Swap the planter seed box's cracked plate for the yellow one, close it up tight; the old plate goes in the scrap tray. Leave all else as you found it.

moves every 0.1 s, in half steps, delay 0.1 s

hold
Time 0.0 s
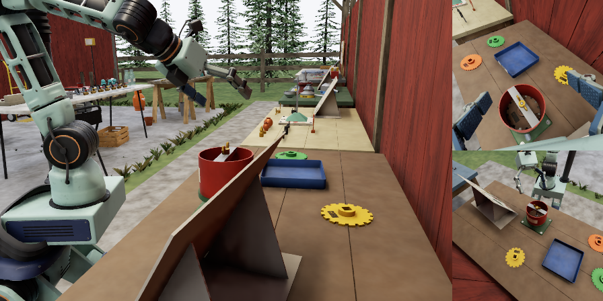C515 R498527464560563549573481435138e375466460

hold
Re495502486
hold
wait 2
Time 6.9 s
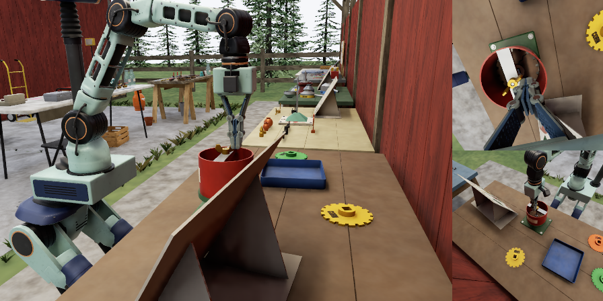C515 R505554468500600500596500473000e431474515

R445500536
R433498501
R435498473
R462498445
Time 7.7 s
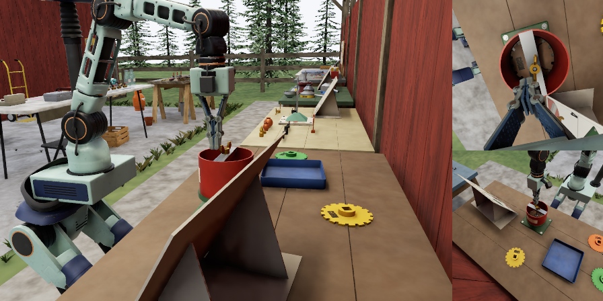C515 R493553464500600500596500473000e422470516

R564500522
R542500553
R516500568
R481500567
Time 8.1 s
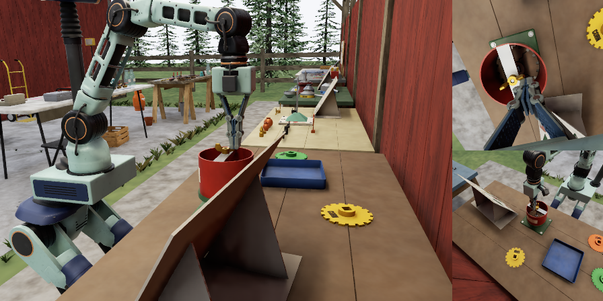C515 R504553467499600500596500473000e431475515

R452498546
R435498515
R434500484
R453500453
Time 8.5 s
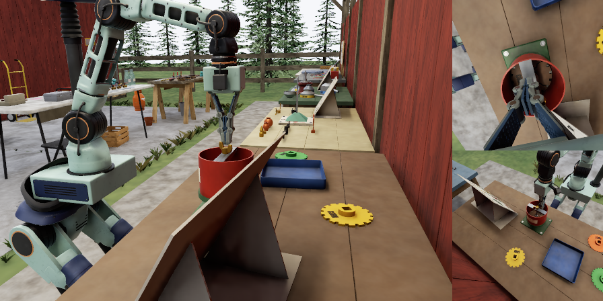C515 R496553477500600499596499473000e420469520

R480500434
R514500433
R544500446
R563500481
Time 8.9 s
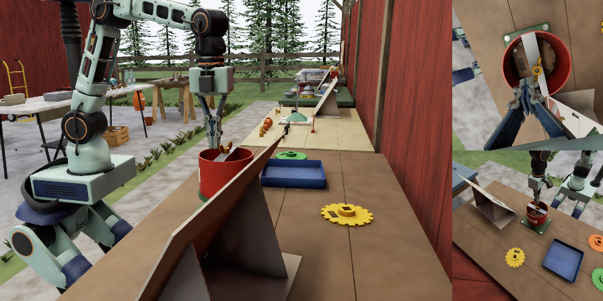C515 R491553467500600500596500473000e421470516

R568500510
R551500542
R525500562
R492500569
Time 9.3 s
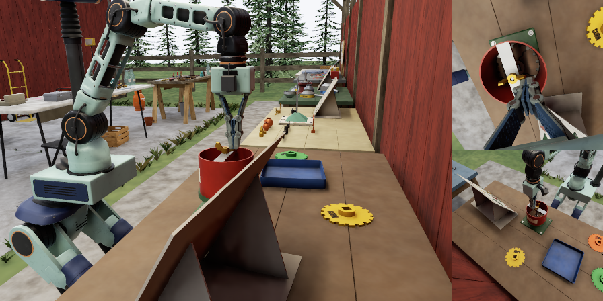C515 R503553464500600500596500473000e431475514

R462500559
R440498525
R432498496
R444498462
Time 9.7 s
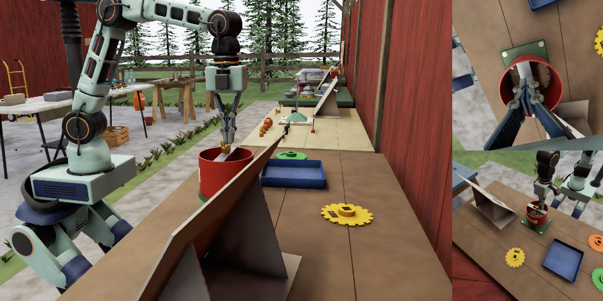C515 R498553477501600499596499473000e422469520

R467498439
R503500431
R534500440
R559502470
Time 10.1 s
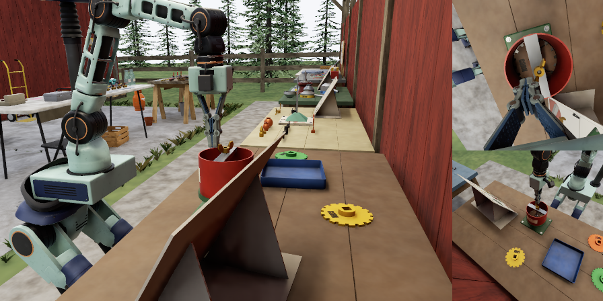C515 R490553468500600500596500473000e420469517

R568500497
R560500531
R537500557
R503500568
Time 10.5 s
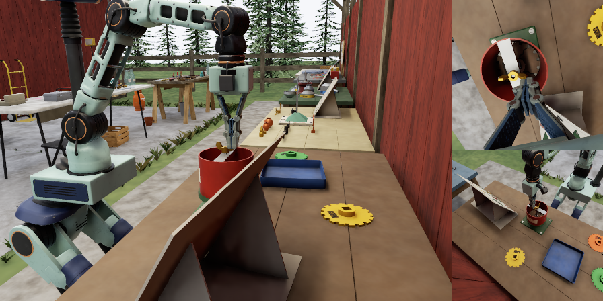C515 R503553465499600500596501473000e431475514

R473500565
R445498538
R433498509
R438498472
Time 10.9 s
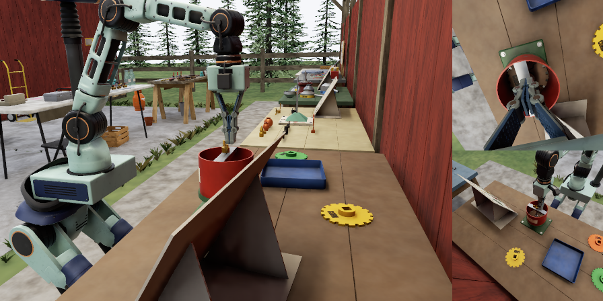C515 R499553477500600499596499473000e423470520

R458500447
R491500433
R521500433
R550502458e565532482
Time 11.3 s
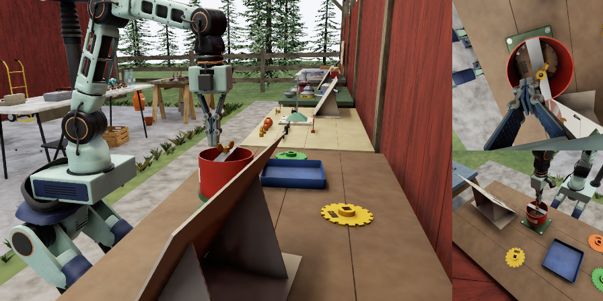C515 R491552468501600500596499473000e419469518

R567502486
R563500523
R544500547
R514500564
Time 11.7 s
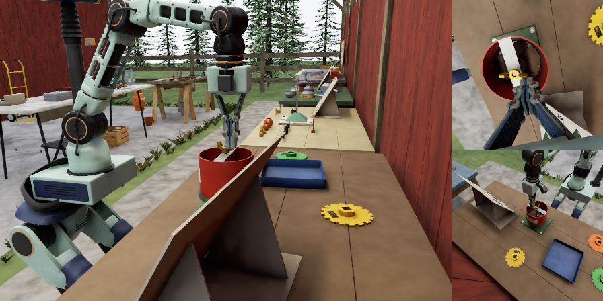C515 R503553464499600500596501473000e431475515

R488498564
R482484539
R493472512500500500540
R493474489502500501540
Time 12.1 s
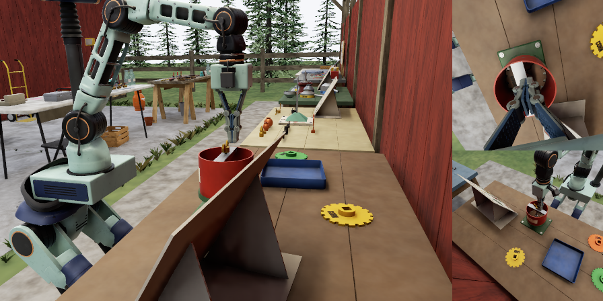C515 R503551476500600499596500473000e427472520

R485482481502500501540
R480492474500500500534
R480500474
R485502481
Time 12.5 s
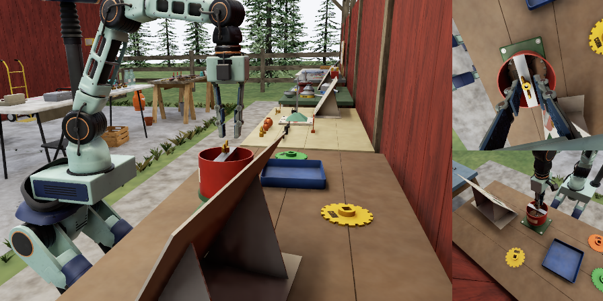C515 R500547473500600500596500473035e425471519

R491502488
R496500495
hold
R498500499
